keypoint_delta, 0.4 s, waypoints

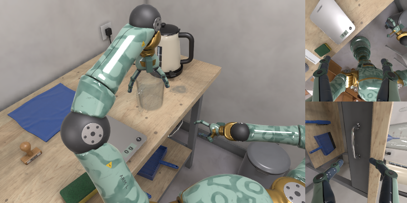R 165 674 600, -74 44 51, -37 -90 25, 44, tips 0 -28 96, 0 27 97. L -20 348 457, 0 100 0, 99 0 17, 83, tips 0 50 96, 0 -49 97. Camera 783, -2 66 75, 100 3 0

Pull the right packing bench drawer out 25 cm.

R480533513501501504500491506i500500500 L500500500499500501499500501
